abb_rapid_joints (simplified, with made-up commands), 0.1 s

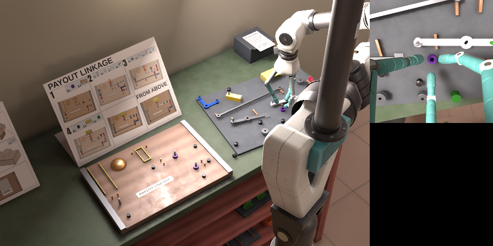R joints 59 91 -83 97 -93 65 -22, 363 -517 53, 0 0 -100, -87 -49 0, 28, tips 0 -21 199, 17 10 200, -18 10 200. Torso joints 469. Base. Camera -371 800 1395, 49 -53 -70, -76 -65 -4
MoveAbsJ [58.7,90.6,-83.3,97.5,-93.4,65.3,-21.8], v10, fine, tool0;
g_MoveTo 27.6;
Set_thumb [0.0,-20.6,199.4];
Set_index [17.2,9.8,199.6];
Set_middle [-17.5,10.0,199.9];
Set_torso [469.2];
Set_base [0.0,0.0,0.0];

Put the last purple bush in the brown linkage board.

MoveAbsJ [58.2,90.1,-83.7,97.0,-93.5,64.5,-21.9], v20, fine, tool0;
g_MoveTo 27.8;
Set_thumb [0.0,-20.1,199.5];
Set_index [17.3,9.8,199.5];
Set_middle [-17.7,9.9,199.8];
